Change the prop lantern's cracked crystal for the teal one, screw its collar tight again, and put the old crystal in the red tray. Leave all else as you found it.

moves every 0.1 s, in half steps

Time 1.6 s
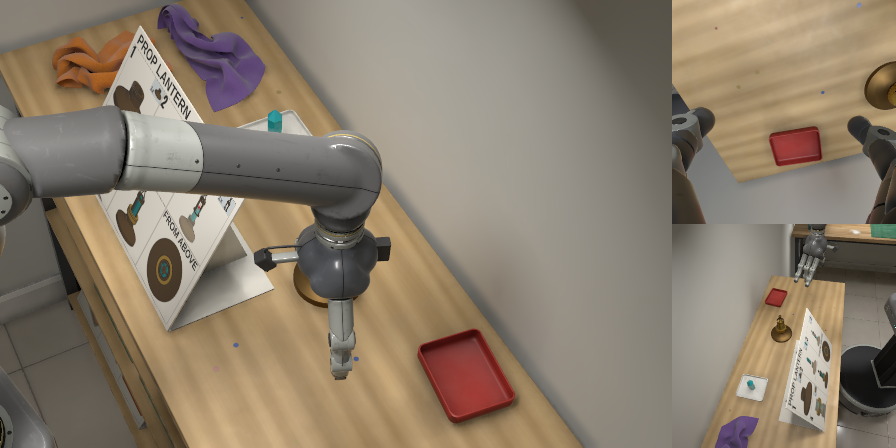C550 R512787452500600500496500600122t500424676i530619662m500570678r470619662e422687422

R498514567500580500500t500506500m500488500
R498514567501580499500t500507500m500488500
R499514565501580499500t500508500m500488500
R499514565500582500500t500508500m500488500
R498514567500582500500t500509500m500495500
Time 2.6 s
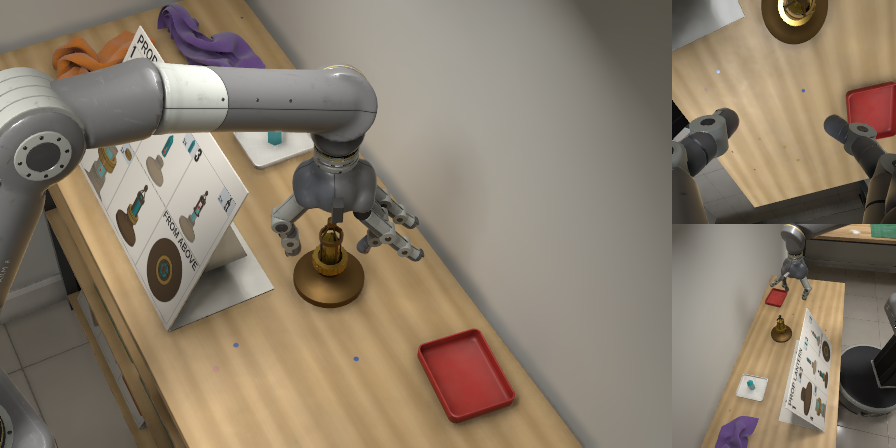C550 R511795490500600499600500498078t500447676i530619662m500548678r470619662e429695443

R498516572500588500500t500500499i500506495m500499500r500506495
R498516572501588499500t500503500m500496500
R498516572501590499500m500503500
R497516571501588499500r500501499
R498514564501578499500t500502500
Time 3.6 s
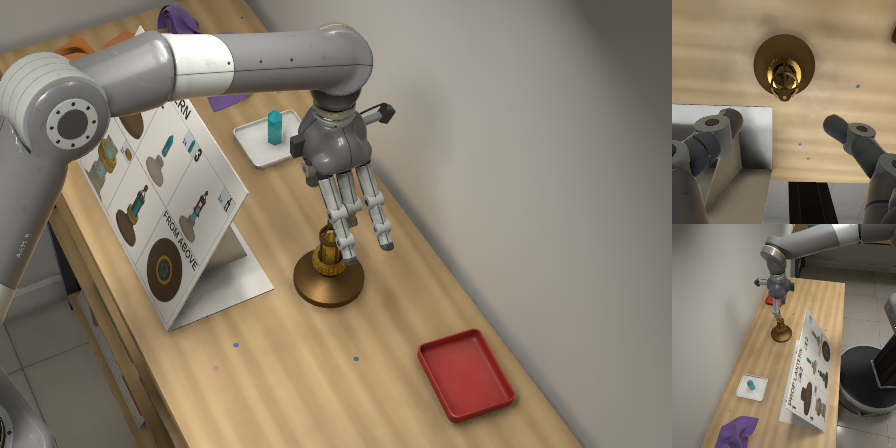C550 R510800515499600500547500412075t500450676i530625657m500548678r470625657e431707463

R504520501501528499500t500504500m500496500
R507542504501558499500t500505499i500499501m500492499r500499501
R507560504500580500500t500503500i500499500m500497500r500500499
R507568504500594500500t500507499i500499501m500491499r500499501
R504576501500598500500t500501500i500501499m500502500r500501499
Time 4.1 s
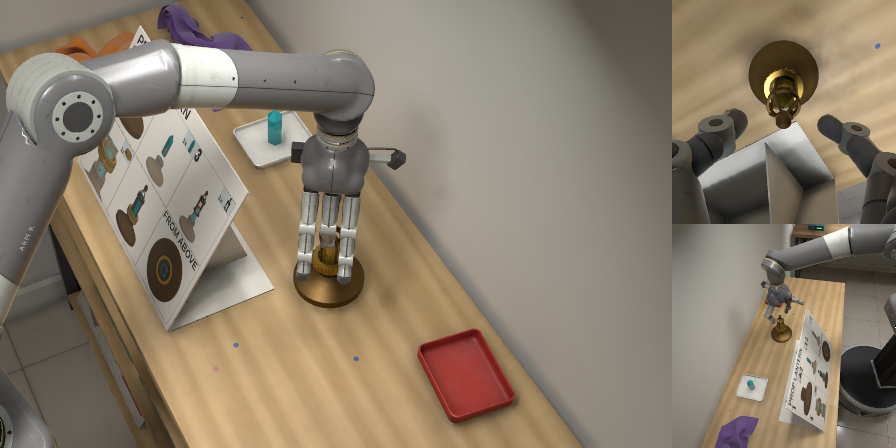C550 R512815516499600500481500402062t500455676i530622660m500540678r470624657e431712470

R500580500500600500500i500504496
R500580500500600497500i500502498
R500578500500596497500i500503498
R500564500500582500500i500503497
R501550499500562500500i500502498r500503497
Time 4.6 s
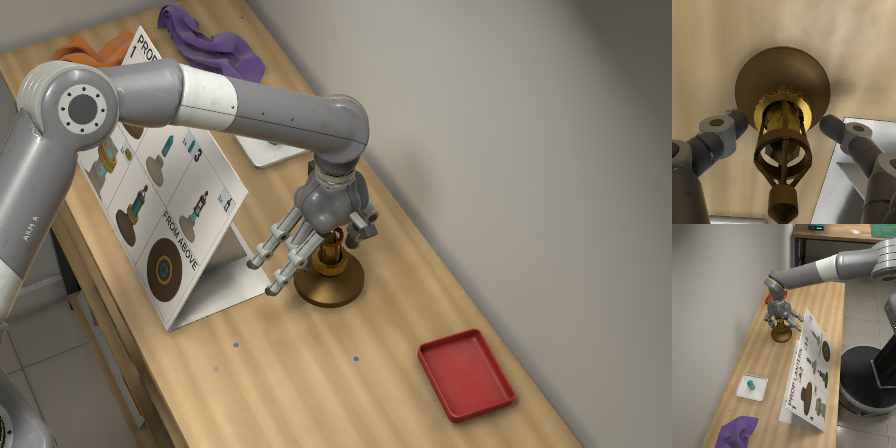C550 R512835516499600500412499452066t500454676i530624657m500544678r470622659e429724482

R501526499500534497500
R499508499
R499498499500500500500
hold
hold
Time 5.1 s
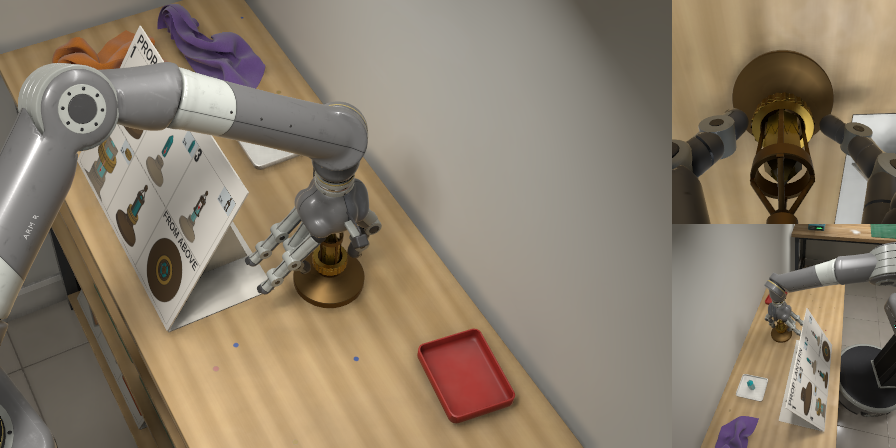C550 R512837516500600500408500460067t500454676i530625657m500544678r470622659e428727484

Rt500504500m500496500r500502498
Rt500505500
Rm500495500
Rt500505500m500496500
Rt500505500m500496500
R500500500500498500500t500499500m500496500
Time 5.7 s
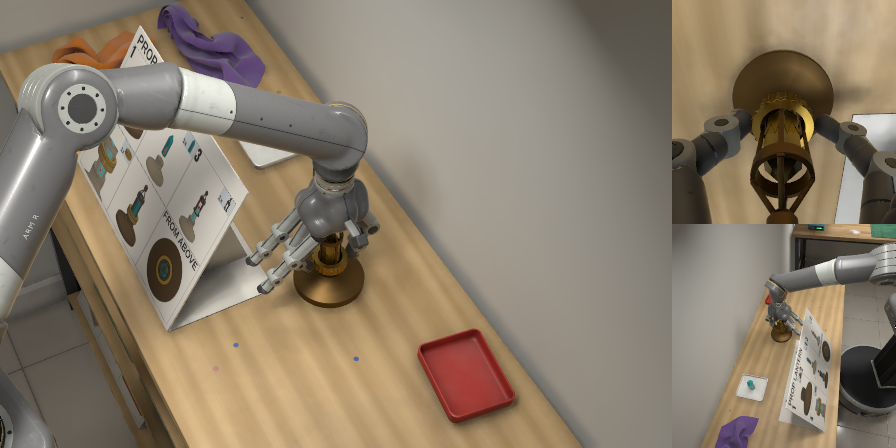C550 R512837516500600500408500460056t500459676i530625657m500539678r470621660e428727484

Rt500499500m500496500
R499500499500496500500t500504499m500496499
R500500500500488500500t500513498i500495505m500484497r500500499
R500500500500472500500t500522495i500493506m500473492r500496503
R500500500500438500500t500523494i500493506m500469490r500493505
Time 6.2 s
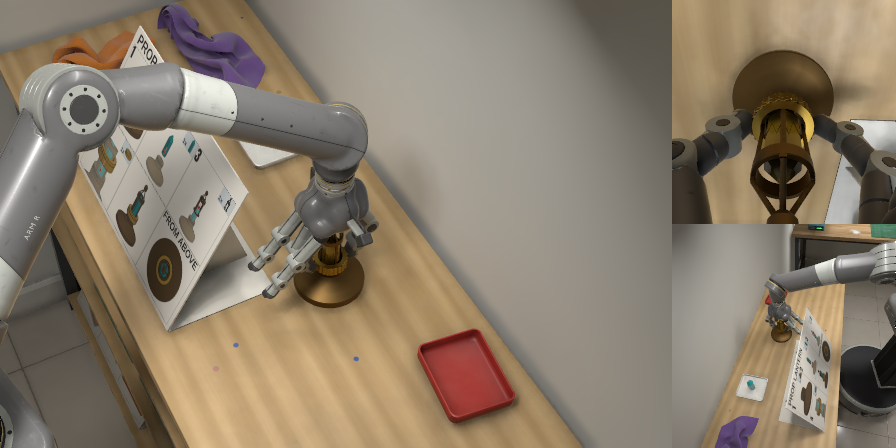C550 R512837516500600500414500450052t500461676i530621660m500536677r470617663e429726483

R500500500500404500500t500524494i500492506m500468490r500494505
R501500499500390500500i500492506r500496503
R501500499501388501500t500523494i500492506
R499498499501390501500i500492505r500498501
R500500497500390500500i500492505
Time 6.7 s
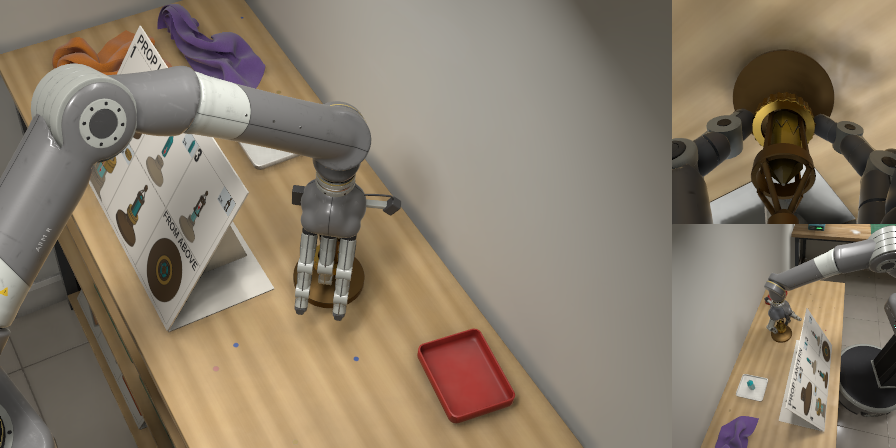C550 R512837516500600500496500400051t500462676i530610669m500536677r470609669e436721475

R501500499500390500500i500493504
R501500499500388500500i500493504r500496502
R501498499500390500500i500494503r500495503
R501498499501390501500i500495503r500495503
R501500499501390501500i500496502r500495503
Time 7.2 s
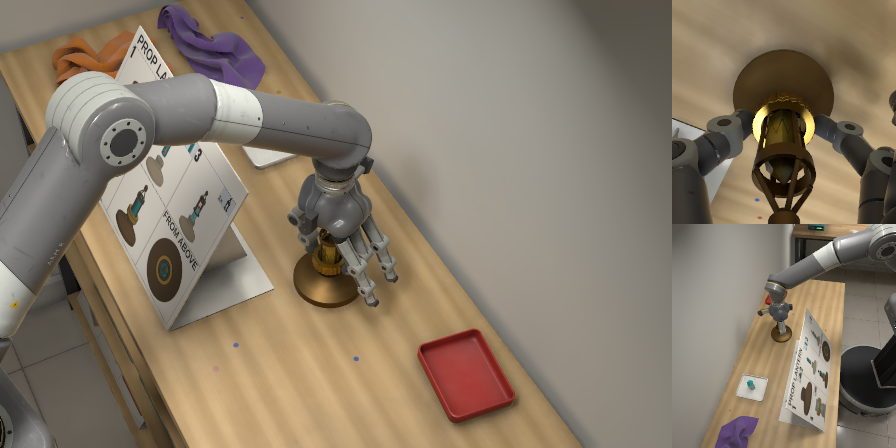C550 R512837516500600500586500449051t500462676i530600674m500536677r470604672e442718468

R501500499500390500500
R500498500500390500500
R500500500500390500500
R500500500500390500500i500498500
R500498500499390501500
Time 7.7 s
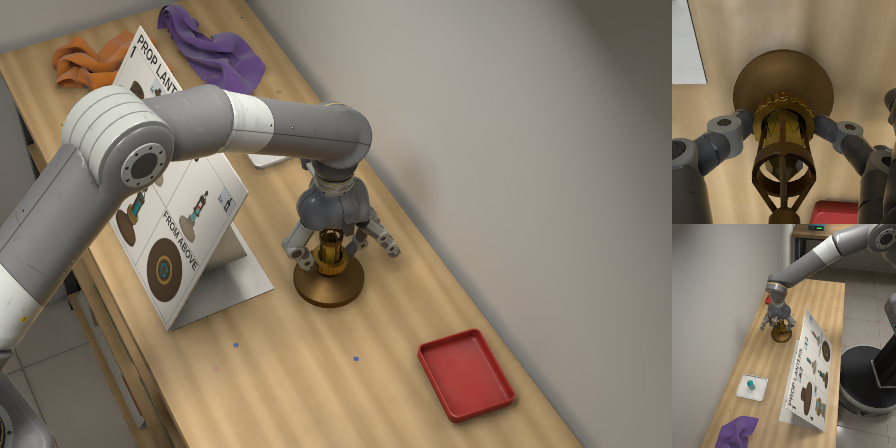C550 R512837516501600500586499551051t500462676i530597676m500536677r470601674e448717460

R500500500499392501500
R500500500501394501500
R500498500501394501500
R500500500500394500500
R500500500500396500500
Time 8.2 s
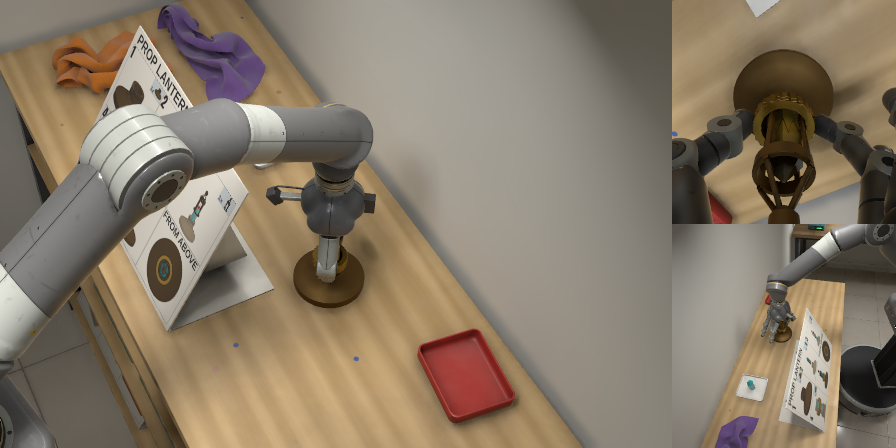C550 R512837516500600500500500600051t500462676i530595676m500536677r470601674e454717453

R500500500499396501500
R500500500499394501500
R500500500500394500500
R500500500500396500500
R500500500500396500500
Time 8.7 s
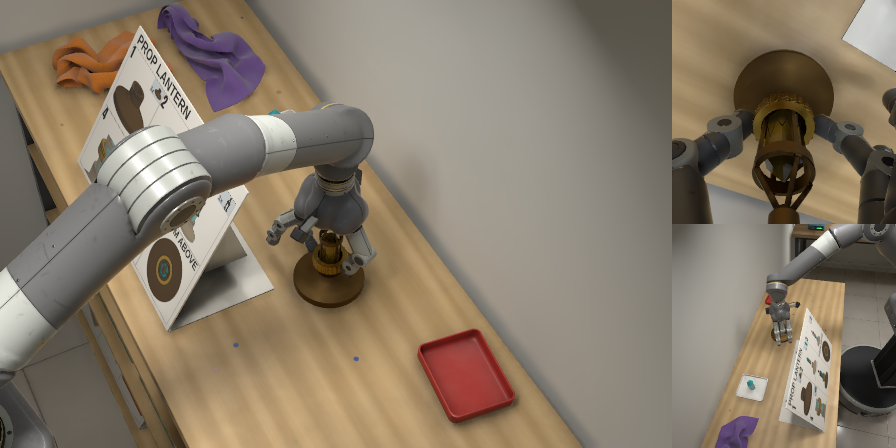C550 R512836516500600500415500553051t500462676i530595676m500536677r470601674e460719447

R500500500500396500500
R499500499500398500500
R499500499500416500500
R499500499500456500500
R499500499500488500500
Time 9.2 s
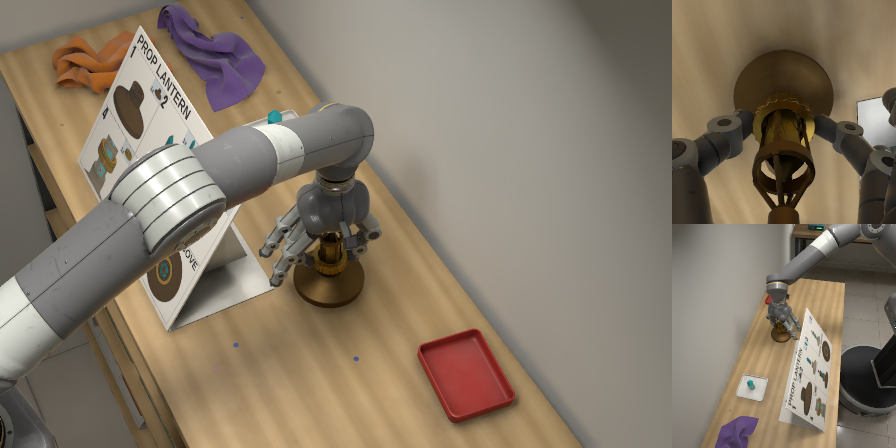C550 R512836516500600500403500476051t500462676i530595676m500536677r470601674e464721443

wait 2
R497500500t500514497m500480495
Rt500502500m500496500
R497500500500504500500t500499500m500501500
R499500501500506500500t500498500m500502500
R500500500500516500500t500497500m500504500
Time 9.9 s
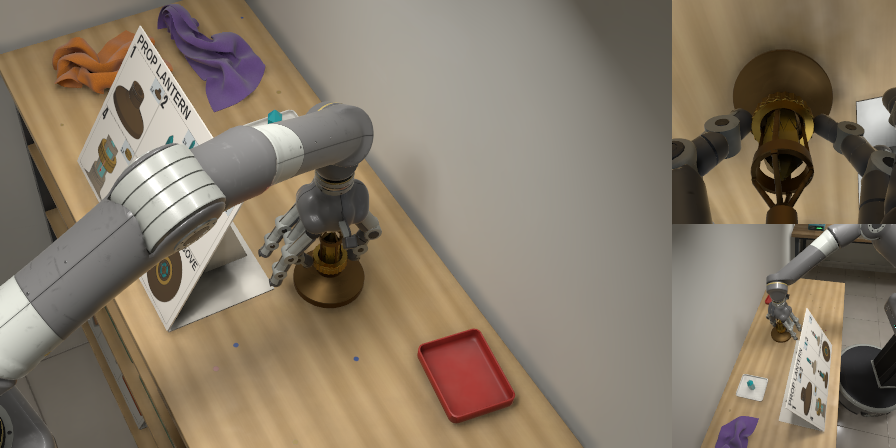C550 R512836516500600500403500478055t500459676i530595676m500537678r470601674e463721443

R500500500500532500500t500495500i500505498m500506500r500504497
R500500500500562500500t500494500i500517491r500513491
R499500501500590500500t500496500i500520489m500504500r500518488
R500500500500602500500t500498500i500519488r500516489
R500500500500604500500i500514490r500512491
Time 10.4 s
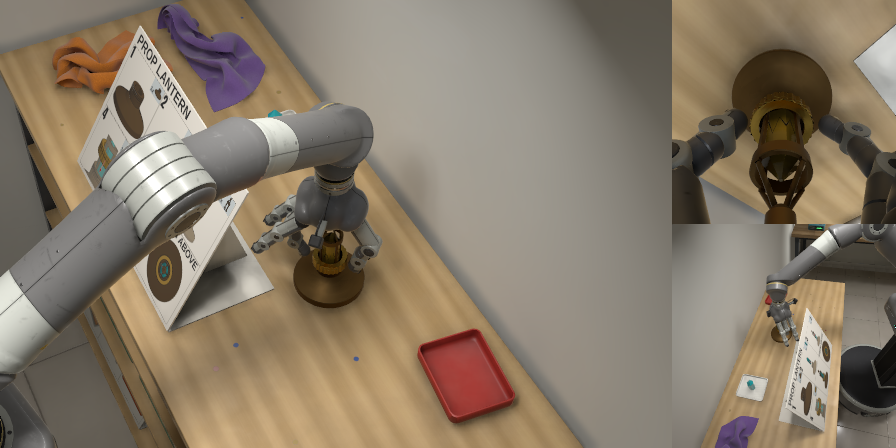C550 R512836516500600500409499542066t500454676i530615665m500543678r470617663e460720447

R501498501499604499500i500509493r500507494
R501498501499604499500i500505495
R500500500500604500500
R501500499500602500500i500502498r500501499
R500500500500602500500r500501499
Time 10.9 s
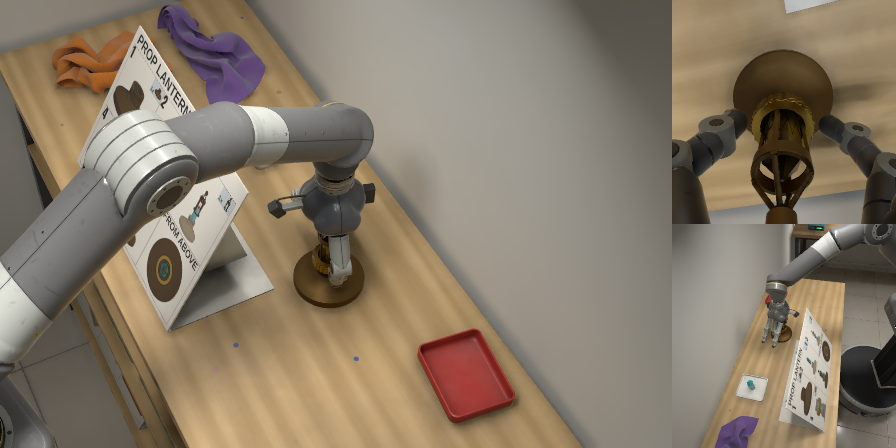C550 R512836516500600500487500599066t500454676i530624658m500543678r470624658e455718453

R500500500500606500500
R500500500500608500500
R501498499500608500500
R501500499499608499500
R500500500499608499500
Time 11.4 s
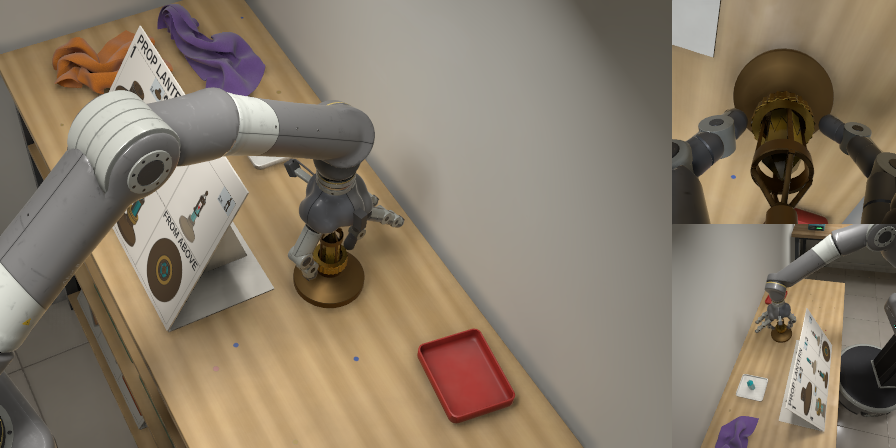C550 R513836516500600500579500561066t500454676i530625657m500543678r470625657e449717460

R500500500500608500500
R500500497500608500500e484500518
R500500497500608500500
R499500499500608500500
R499500501499606499500
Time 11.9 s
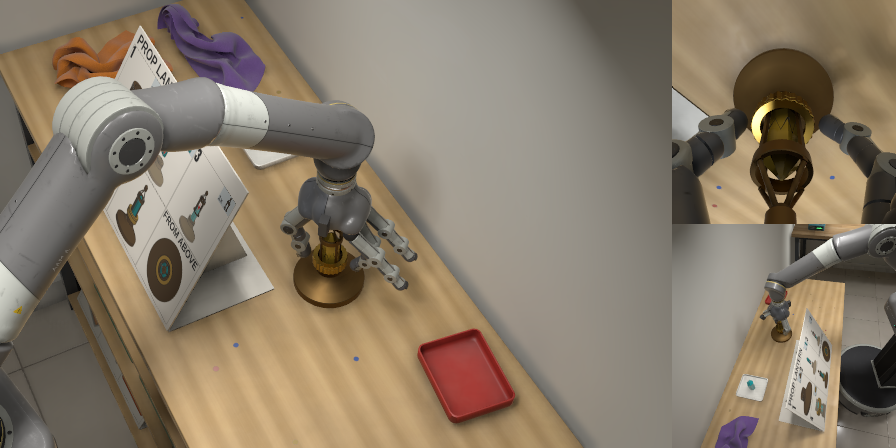C550 R513836516499600500596501471066t500454676i530625657m500543678r470625657e443718466

R500500500499608499500
R499500499500608500500
R499500499500610500500
R500500500499612499500
R499500501499612499500
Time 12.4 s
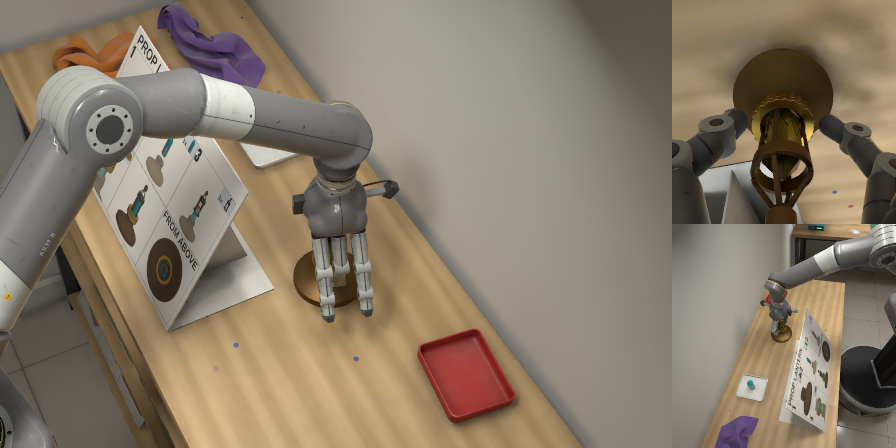C550 R512836516499600500511500401066t500454676i530625657m500543678r470625657e437720474

R497500500500612500500
R499500499500612500500
R500500500499614499500
R500502503499614499500
R499500501500614500500
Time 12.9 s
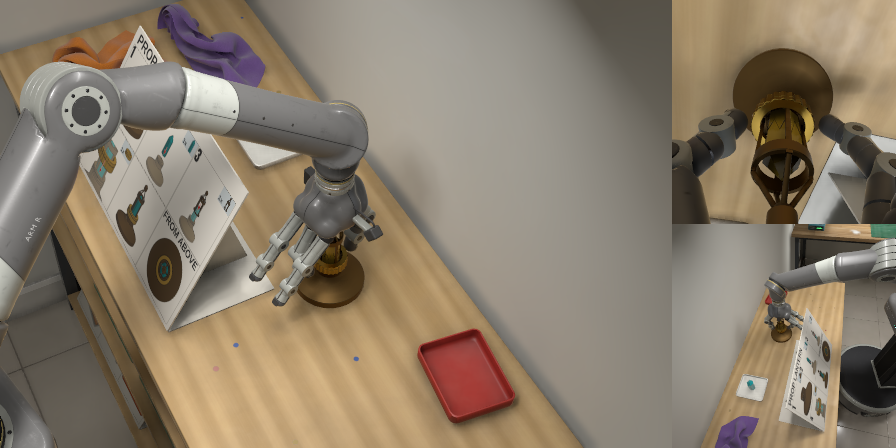C550 R512836516500600500416500446066t500454676i530625657m500543678r470625657e429726483

R500500500500582500500
R501500499499534499500
hold
hold
Rt500501500m500499500
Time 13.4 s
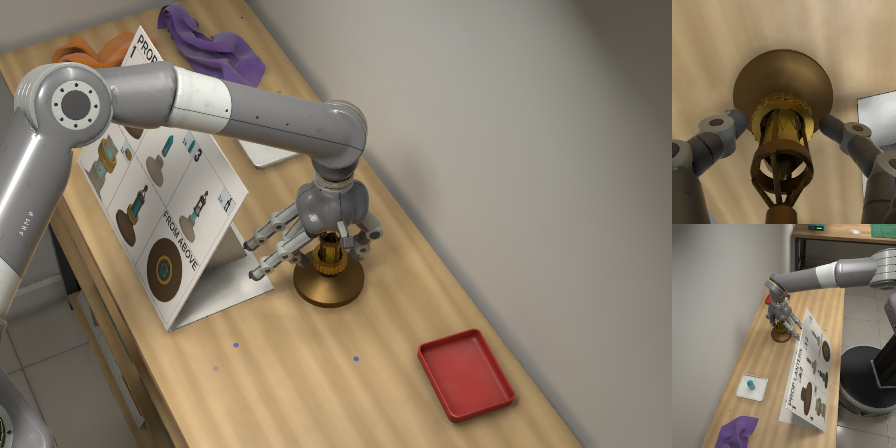C550 R512836516500600500402500480066t500454676i530625657m500543678r470625657e426728487

Rt500505500m500495500
hold
Rt500505500m500495500
Rt500505500m500495500
R500500500500498500500t500505500m500495500
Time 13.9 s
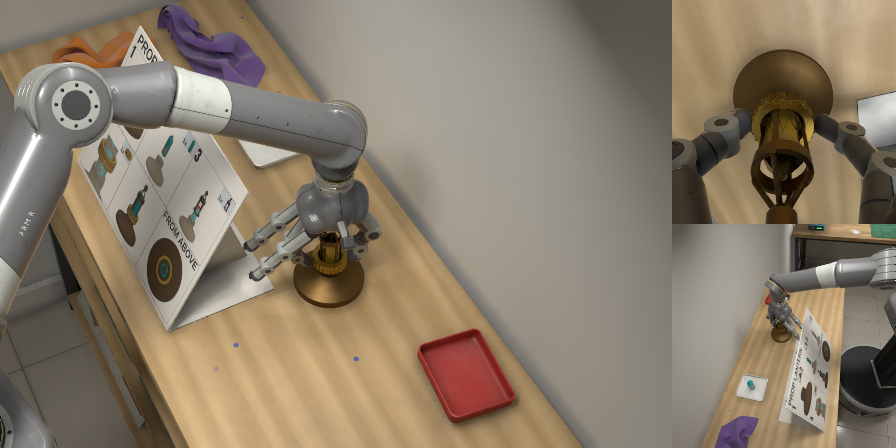C550 R512836516500600500402500480055t500459676i530625657m500537678r470625657e426728487

R500500500500496500500t500501500m500495500
R499500499500488500500t500504499i500499501m500494499
R499500499500472500500t500513497i500494505m500482496r500494505
R500500500500438500500t500521494i500493506m500471491r500493506
R501500499501406501500t500523494i500492506m500469490r500492506
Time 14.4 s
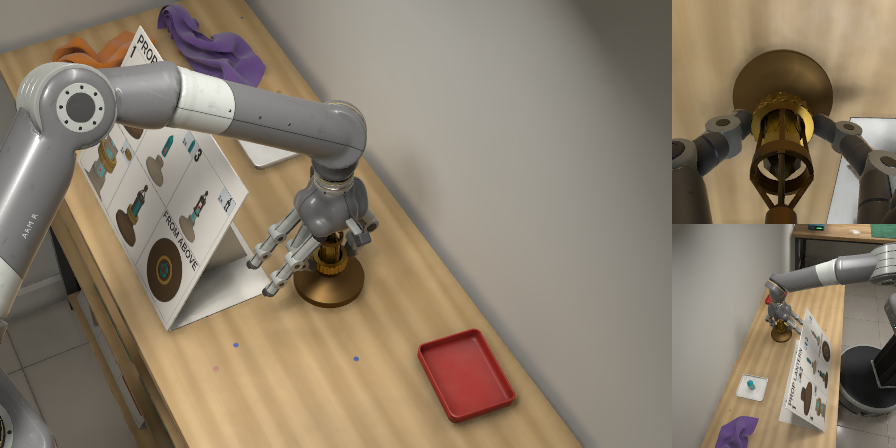C550 R512836516500600500416500446051t500461676i530619661m500535678r470619661e428726484

R501498499501392501500t500524494i500492506m500468489r500492506
R500498500500390500500i500492506r500492506
R500498500500388500500i500492505r500492505
R500498500500388500500t500523494i500492505r500492505
R500498500500390500500i500492505r500492505
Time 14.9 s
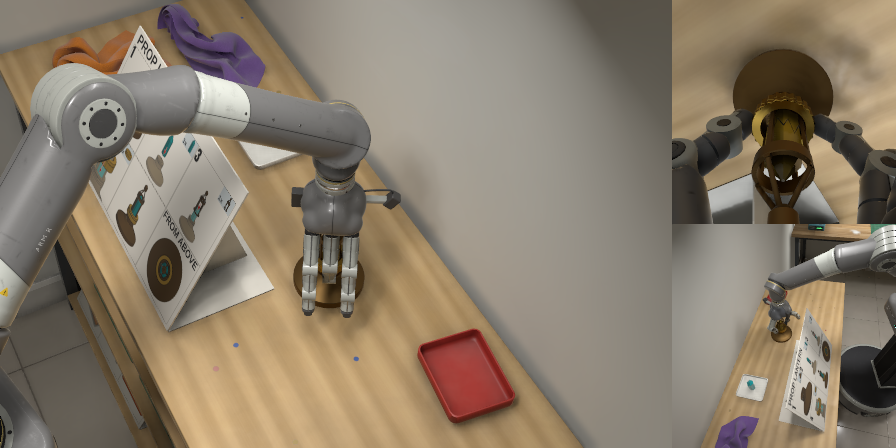C550 R512836516500600499507499400051t500461676i530607670m500535678r470608669e435721476

R500498500501390501500i500492505r500492505
R500498500501390501500i500492505r500492505
R500498500500390500500i500493504r500492504
R500498500500390500500
R500498500501390501500
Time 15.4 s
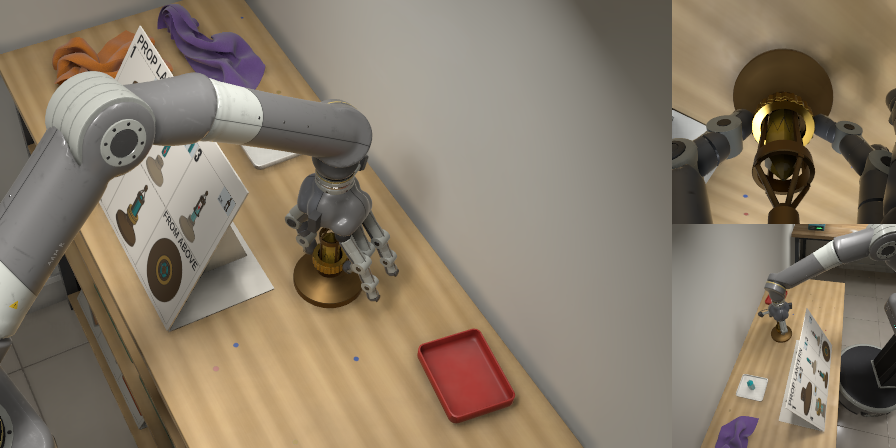C550 R512836516500600499591500458051t500461676i530598675m500535678r470597675e442718468

R500498500501390501500r500497501
R500498500500390500500
R500498500500390500500
R500498500501390501500
R500498500500392503500
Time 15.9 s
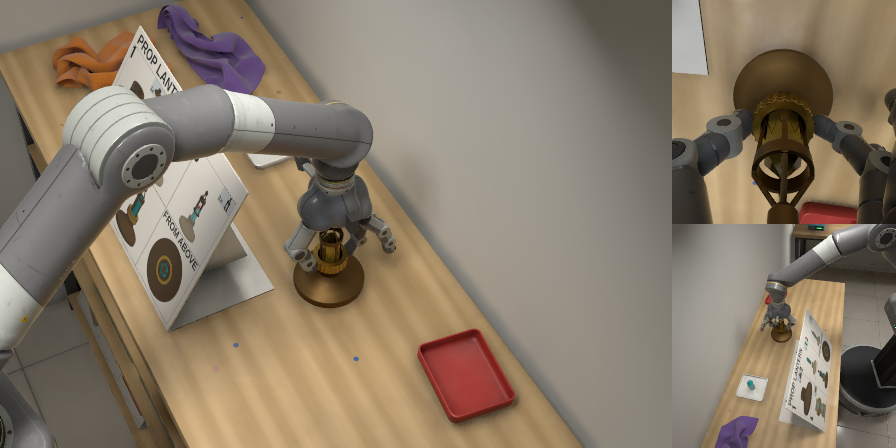C550 R512836516500600500580500559051t500461676i530597676m500535678r470594676e448717460

R499498501499394501500
R499498501500396500500
R500498500500396500500
R500498500500394500500
R500498500500394500500
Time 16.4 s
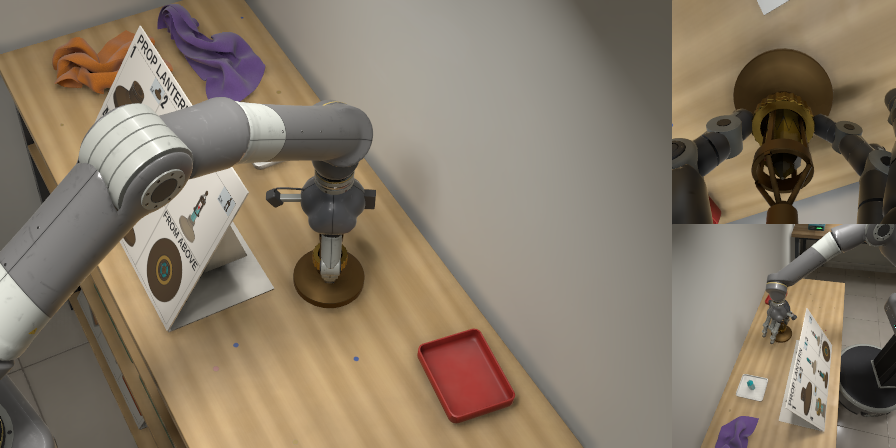C550 R512836516501600500491500600051t500461676i530597676m500535678r470594676e454717454

R499498499500396500500
R499498499499396501500
R500498500499396501500
R499498499500396500500
R499498499500396500500e522510474
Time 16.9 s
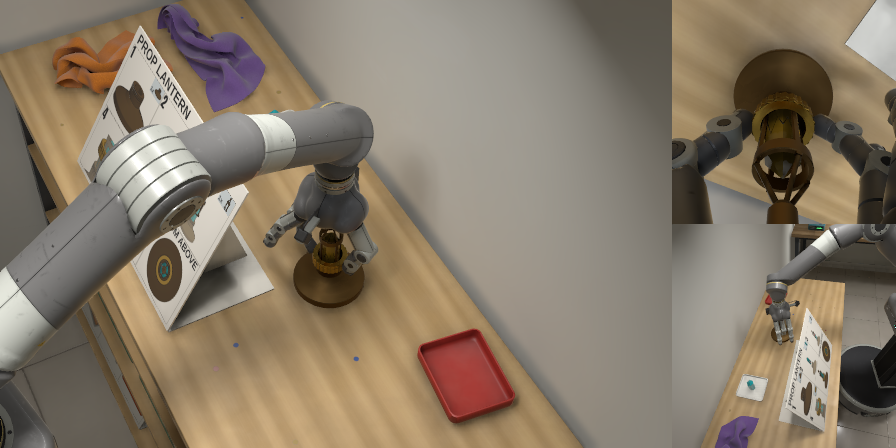C550 R512836516500600500411500546051t500461676i530597676m500535678r470594676e459719448

R499498499500398500500
R500498500500398500500
R499498499500400500500
R499498499500410500500
R500498500500448500500
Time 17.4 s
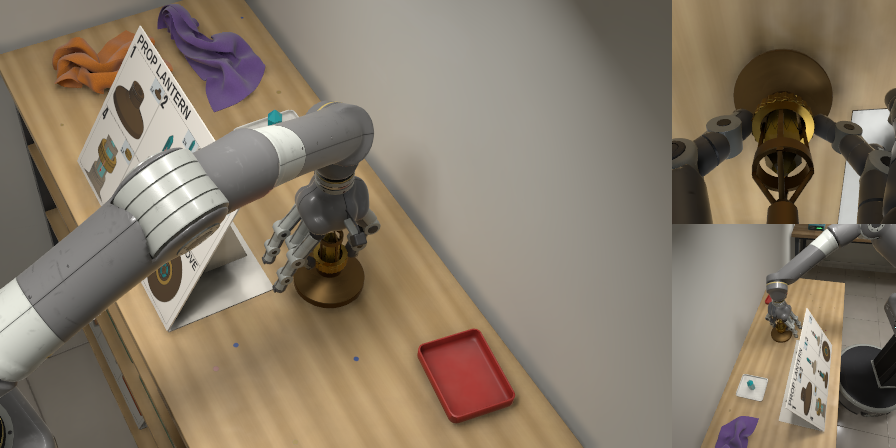C550 R512836516500600500409500459051t500461676i530597676m500535678r470594676e464722442

R500498500500484500500
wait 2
Rt500516496i500499500m500477493
Rt500505499i500499500m500493499
R500498500500502500500t500499500i500501500m500501500
R500498500500506500500t500498500i500501500m500502500
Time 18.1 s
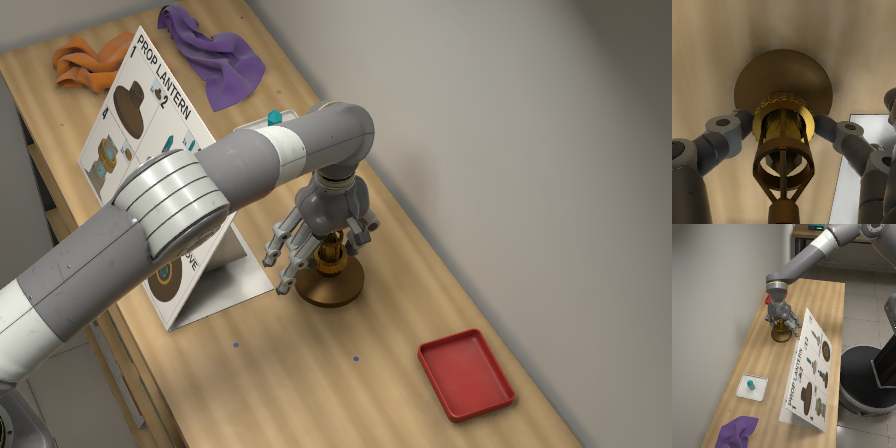C550 R512836516500600500410500457054t500460676i530598676m500537678r470594676e465722442

R499500499500516500500t500497500m500503500
R497500500500530500500t500496500i500501499m500504500r500502499
R499500501500562500500t500493500i500514492m500506500r500515492
R500500500500590500500i500516490r500520489
R500500500500602500500t500497500i500516490r500517490
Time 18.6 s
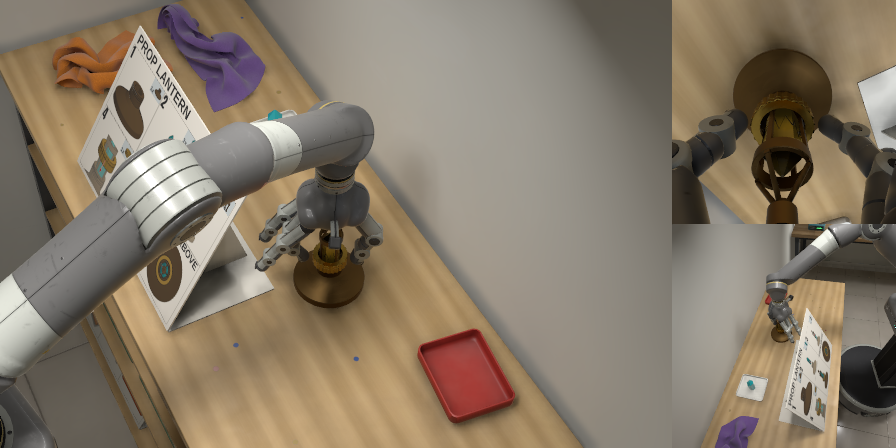C550 R512836516499600500401499512067t500453676i530610668m500543678r470610668e462721444

R500500500499604499500i500513490r500514490
R500500500499604499500i500512491r500512491
R501498501500602500500
R501498501500602500500i500505496r500505496
R500500500500602500500i500502498
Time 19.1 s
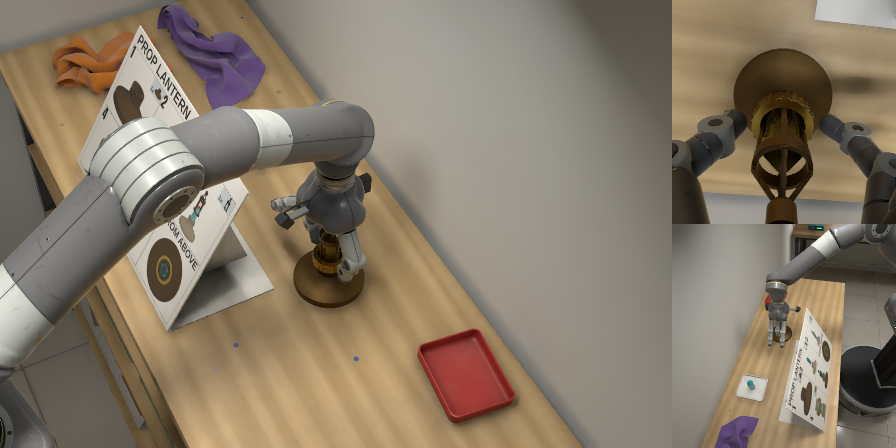C550 R512835517500600500457500590067t500453676i530624657m500544678r470624658e457718450

R500500500500604500500r500501499
R501500499500606500500
R501500499499606499500i500503497
R500500500499608499500
R500498500500608500500
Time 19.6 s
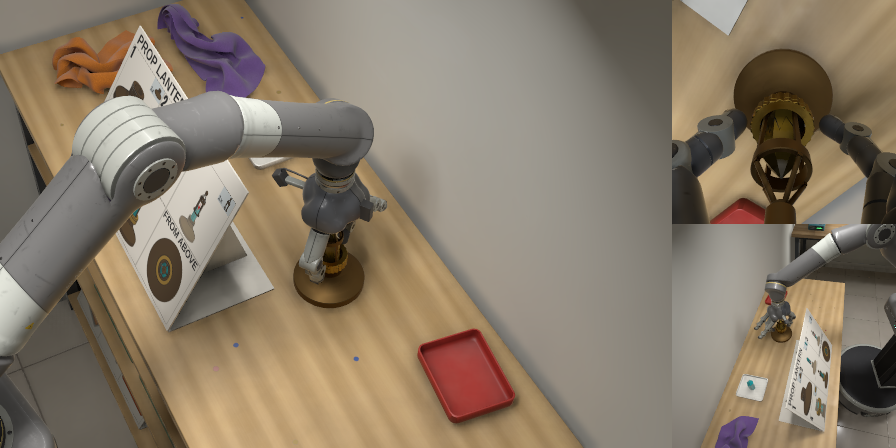C550 R512836516500600500556500583067t500453676i530622660m500544678r470624657e451717457

R500498500500608500500
R501500499500608500500
R499500499500606500500
R499500499500604500500
R500500500501570499500
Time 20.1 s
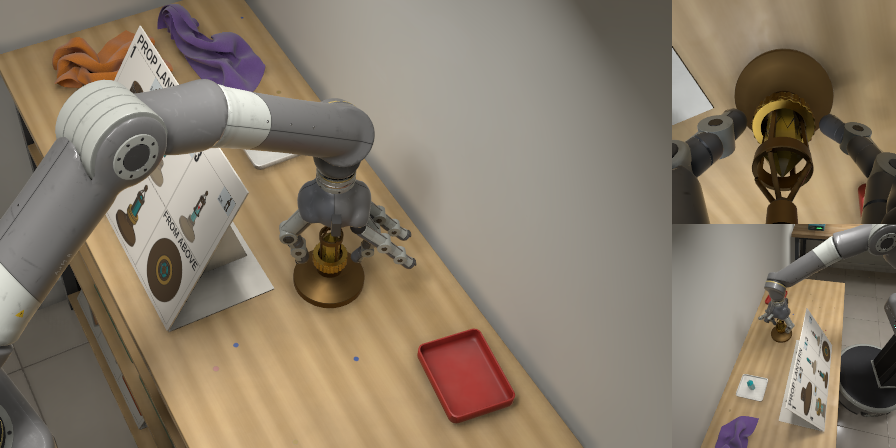C550 R512836516500600500600500498067t500453676i530622659m500544678r470624657e446717463

hold
R501500499500502500500
hold
Rt500503500i500503497m500498500
Rt500505500m500495500
hold
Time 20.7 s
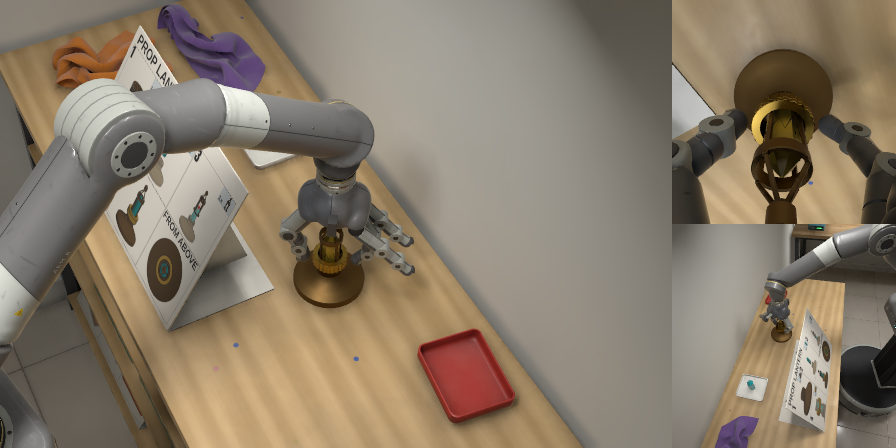C550 R513836516500600500600500494066t500454676i530622660m500543678r470624657e445717464

Rt500505500i500503497m500495500
Rt500505500m500495500
R500498500500498500500t500505500m500495500
Rt500501500m500495500
R500500500500490500500t500503499m500496499
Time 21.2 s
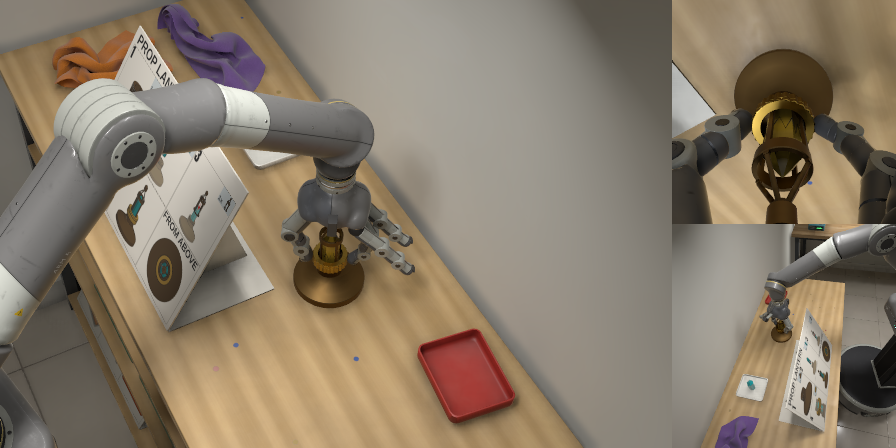C550 R513836516500600500600500495054t500459676i530621660m500537678r470624657e445717464

R500500500500476500500t500511498i500501499m500483496r500496504
R500500500500446500500t500519495i500497502m500472491r500493506
R500498500500412500500t500522494i500494505m500468489r500493506
R500498500500394500500t500523494i500493505m500467489r500492506
R500498500500390500500i500495504r500492506
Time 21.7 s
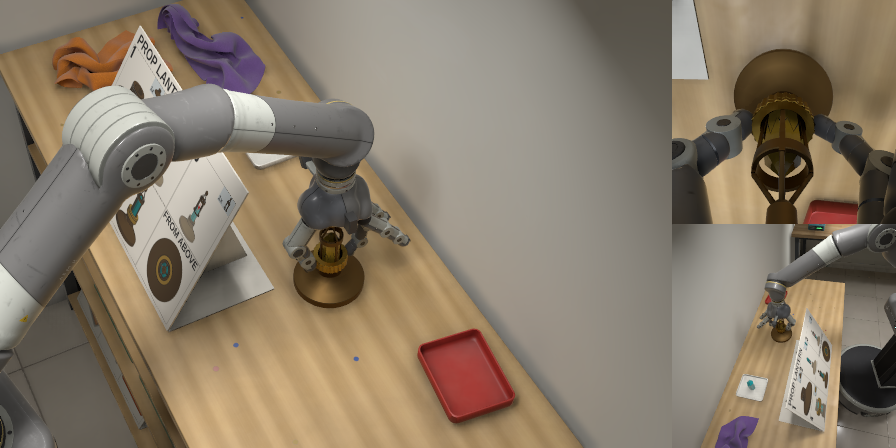C550 R512836516500600500584500554051t500461675i530613666m500535678r470617663e448717460

R500498500500390500500i500496503r500492506
R500498500500390500500i500494504r500492505
R500498500500392500500i500497502r500492505
R500498500500394500500
R500498500500396500500i500499501r500493504
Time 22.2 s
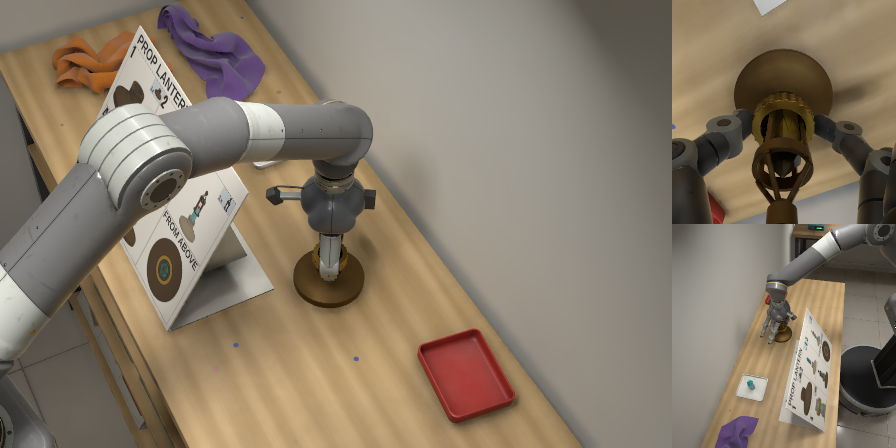C550 R512836516501600500494500600050t500461675i530608671m500535678r470605671e454717453

R500498500500396500500
R500498500500396500500
R500498500500398500500i500501499r500496502
R500498500499396501500
R500498500499396501500
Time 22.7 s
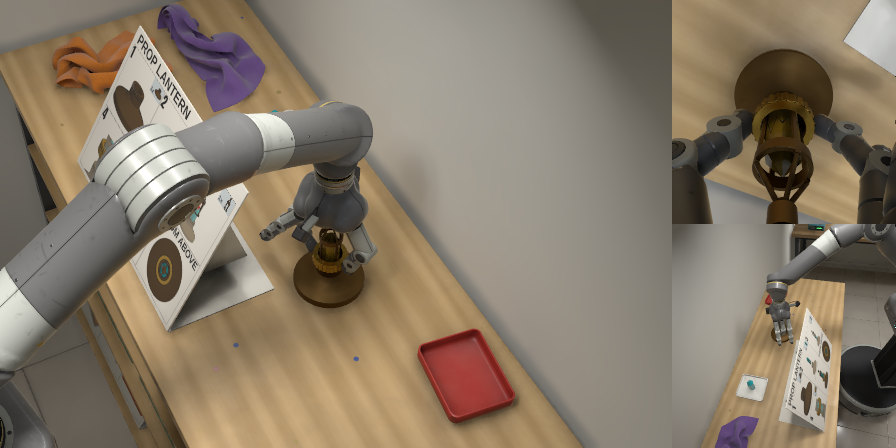C550 R512835516500600500413500549050t500461675i530607671m500535678r470599675e459719447

R500496500500398500500i500497502r500498501e522510474
R499494499500398500500
R500494500501412501500
R499496501500452500500
Ri500500499r500499500
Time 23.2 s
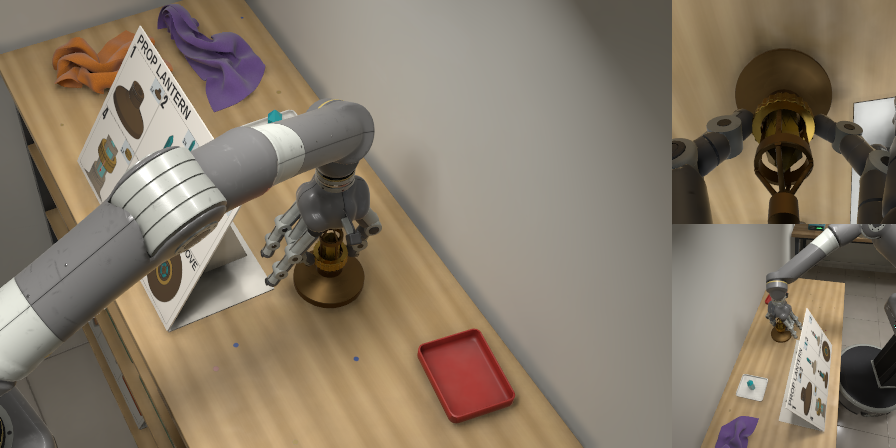C550 R512834516500600500404500470050t500462675i530604673m500535678r470597676e464721442

R499500499500500500500
Ri500499500r500499500
R500500500t500514497i500499501m500478494
R499502501t500503499i500499501m500495499
Rt500499500m500501500r500501500
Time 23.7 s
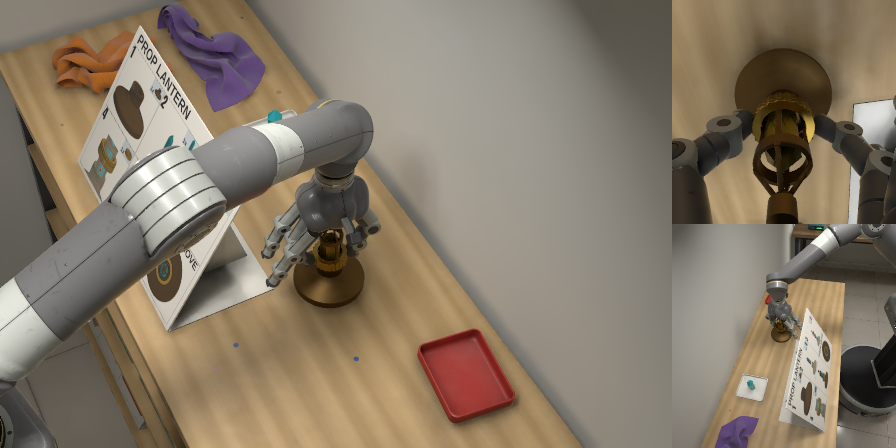C550 R512835516500600500405500470052t500461676i530603673m500536678r470596676e464721442

Rt500498500m500502500
R500496500500508500500t500497500m500503500
R500486500500530500500t500495500i500503498m500505500r500503498
R500472500500556500500t500495500i500512492m500505500r500515491
R500460500500582500500t500497500i500514490m500503500r500520488
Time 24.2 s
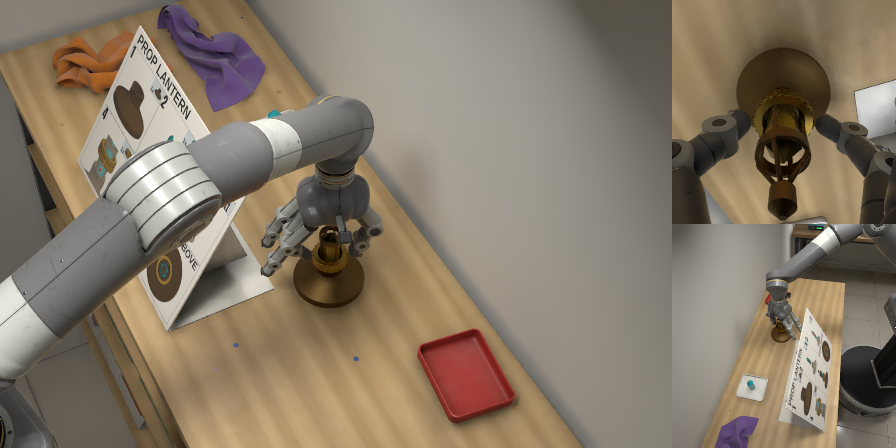C550 R512832516500600500400500493062t500456676i530606671m500541678r470601673e462719443

R500456500500594500500t500499500i500514490
R500458500500588500500i500511491r500514490
R500466500500570500500i500508494r500509493
R500482500500538500500i500505496
Rr500503497
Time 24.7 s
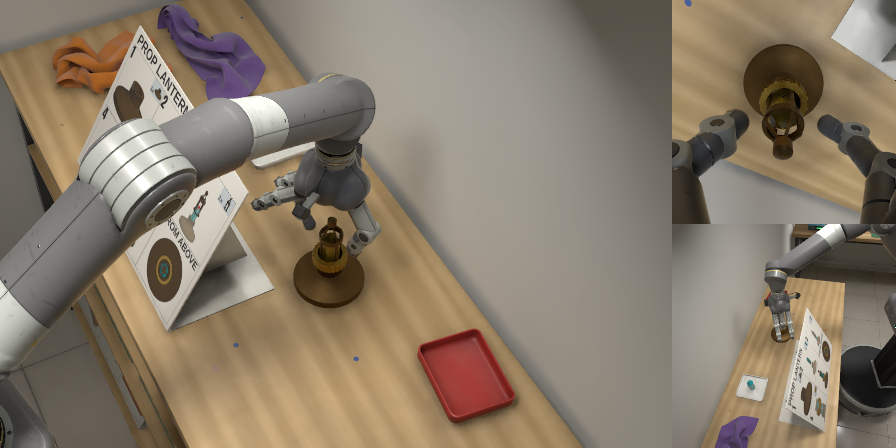C550 R512822516500600501419500559064t500455676i530624658m500542678r470623659e456714445

Ri500501499r500502498
R500500500r500503497
Rt500505500m500495500
hold
Rm500495500
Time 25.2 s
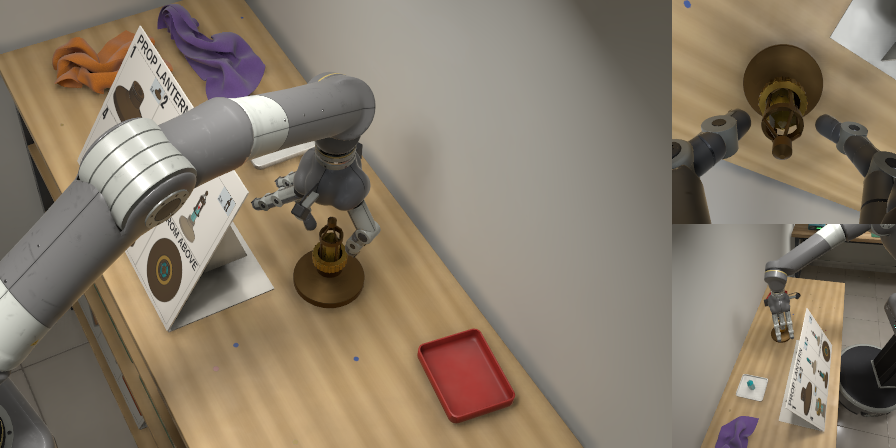C550 R512822516500600500419500558058t500458676i530623659m500539678r470621660e456714445

Rt500505500m500495500
Rt500505500m500495500
Rm500495500
Rt500505500m500495500
Rt500505500m500495500
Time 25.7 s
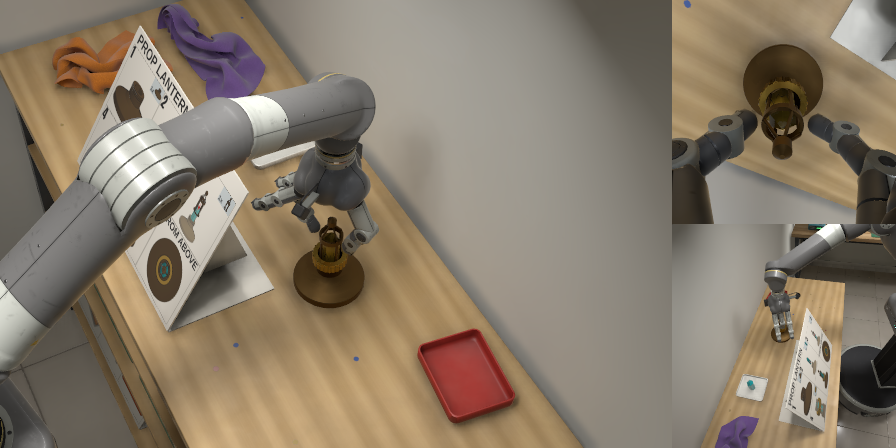C550 R512822516500600500419500558046t500463676i530623659m500532678r470621660e456714445

Rt500505500m500495500
Rt500505500m500495500
Rt500505500m500495500
Rt500499500m500499500
Rt500503499i500501499m500494498r500502498
Rt500508497i500498502m500486495r500499501
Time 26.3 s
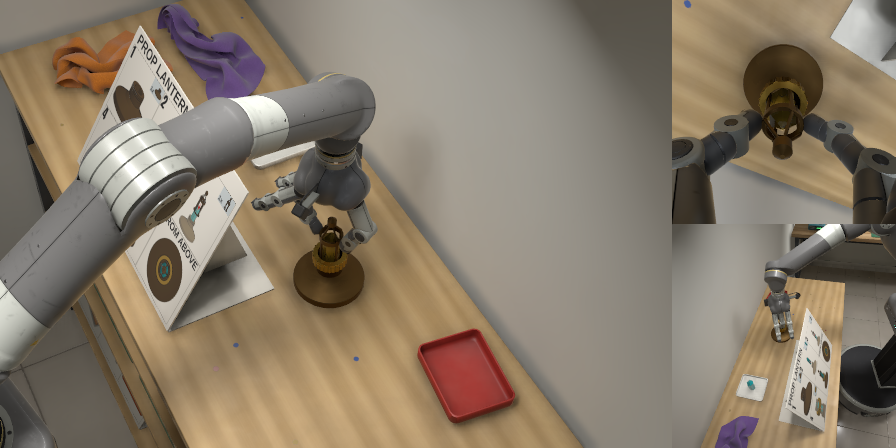C550 R512822516500600500419500558036t500468676i530622659m500527678r470621660e456714445

R500496500t500514496i500494505m500479493r500495504
R500486500i500491507m500481493r500492506
R500472500i500491507m500481494r500492506
R500456500t500513496i500494504r500492506
R500436500i500497502r500492505
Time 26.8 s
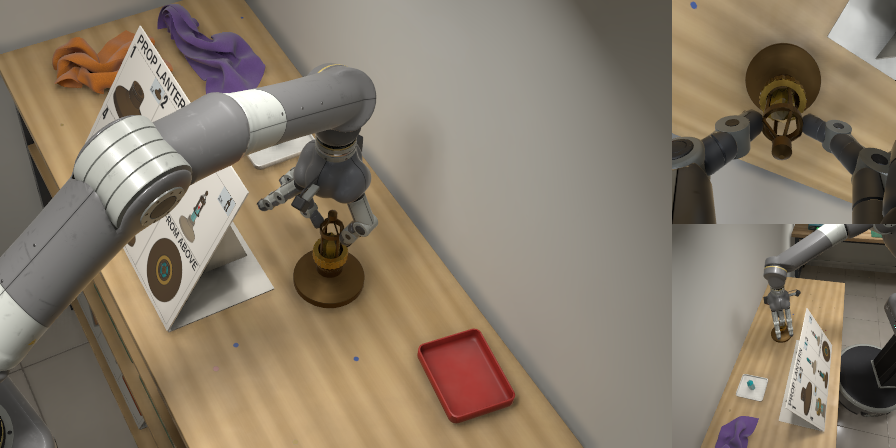C550 R512817516500600500419500558033t500469675i530610669m500525677r470612667e454712444

R501412499
R507408487i500496502r500497502
R527444457499496501500r500495503
R544488426499494501500
R539518405499494501500i500495503r500497501
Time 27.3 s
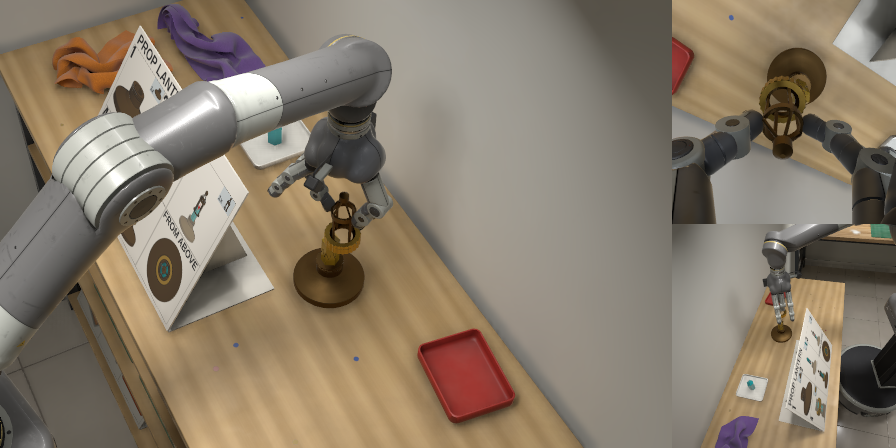C550 R517801508500600500417500556033t500470675i530605671m500526678r470603673e451707438

R518530399500494500500i500494503r500499501
R489532400500492500500r500498501
R473538406500494500500
R471560429500496500500i500496501r500501499
R477582457i500496501r500500499
